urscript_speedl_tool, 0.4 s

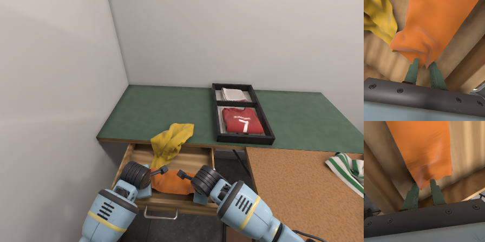R 76 674 318, 2 95 30, 22 -30 93, 26. L -139 672 339, 2 95 31, 19 30 -93, 25. Base. Head 5 42. Camera 1412, 0 67 74, 100 0 0

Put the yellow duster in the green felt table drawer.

speedl(in_tool([-0.013, 0.009, -0.052, 0.00, 0.00, 0.00]), a=5) # right
rq_move(178) # right
speedl(in_tool([-0.013, -0.012, -0.050, 0.01, 0.00, 0.00]), a=5) # left
rq_move(179) # left
set_base([0.000, 0.000, 0.000])
set_head([0.00, 0.00])
